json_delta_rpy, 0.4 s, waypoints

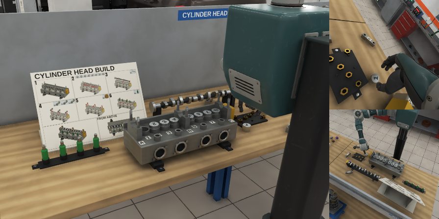R 422 -315 91, 1 1 -100, -85 -52 -1, 46, tips 15 16 124, 24 78 125, 6 77 125, -10 41 66, -21 40 59. Base. Camera -462 587 640, 79 -44 -42, -48 -88 3

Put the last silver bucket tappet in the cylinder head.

{"arm": {"position": {"x": -5.9, "y": 2.4, "z": -63.0}, "thumb": {"thumb_x": 0.1, "thumb_y": 0.0, "thumb_z": 0.0}, "middle": {"middle_x": 0.0, "middle_y": 0.1, "middle_z": 0.0}, "little": {"little_x": 0.3, "little_y": 0.0, "little_z": 0.0}}}
